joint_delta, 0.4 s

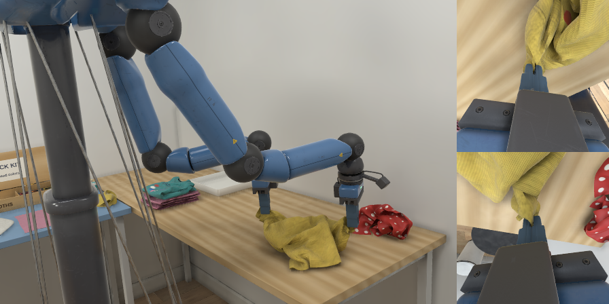R joints -1 24 71 3 -90 -128, 600 -197 906, 8 6 -99, 77 63 10, 4. L joints -28 7 95 -5 -100 -13, 449 41 906, 7 7 -100, -64 -76 -10, 3. Torso joints 791. Base. Camera -156 -1099 1368, 39 90 -20, 91 -41 -7

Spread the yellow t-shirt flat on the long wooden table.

R500481590519474566497 L549481584466472348497 B500500500
